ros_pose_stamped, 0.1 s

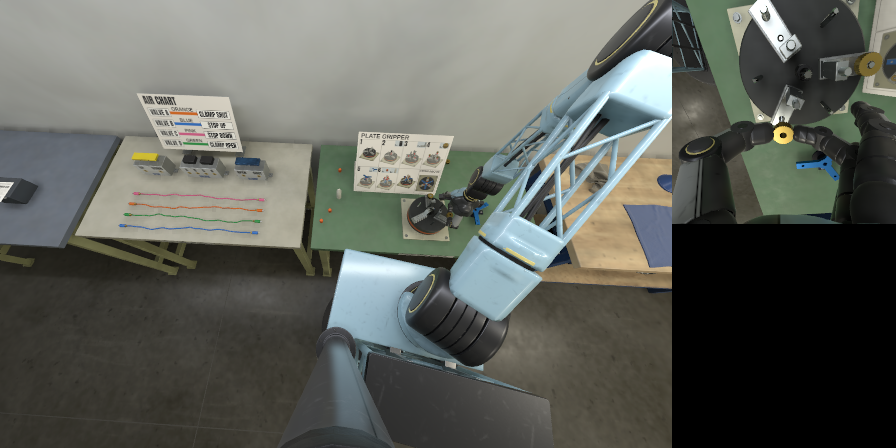R 529 -173 126, -1 1 -100, 100 -1 -1, 20, tips 0 -24 157, 30 96 176, 0 20 159, -30 108 171. Camera -4 216 1071, 37 9 -92, 23 -97 0
pose: {position: {x: 0.5287, y: -0.1735, z: 0.1256}, orientation: {x: -0.709, y: -0.705, z: 0.000, w: 0.007}}
gripper: {position: 0.0202}
thumb: {thumb_x: 0.0000, thumb_y: -0.0238, thumb_z: 0.1572}
index: {index_x: 0.0303, index_y: 0.0958, index_z: 0.1759}
middle: {middle_x: 0.0000, middle_y: 0.0197, middle_z: 0.1593}
ring: {ring_x: -0.0303, ring_y: 0.1077, ring_z: 0.1705}

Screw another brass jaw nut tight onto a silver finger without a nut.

pose: {position: {x: 0.5266, y: -0.1730, z: 0.1240}, orientation: {x: -0.709, y: -0.705, z: -0.001, w: 0.001}}
gripper: {position: 0.0057}
thumb: {thumb_x: 0.0000, thumb_y: -0.0188, thumb_z: 0.1551}
index: {index_x: 0.0303, index_y: 0.0957, index_z: 0.1760}
middle: {middle_x: 0.0000, middle_y: 0.0117, middle_z: 0.1560}
ring: {ring_x: -0.0303, ring_y: 0.1075, ring_z: 0.1708}
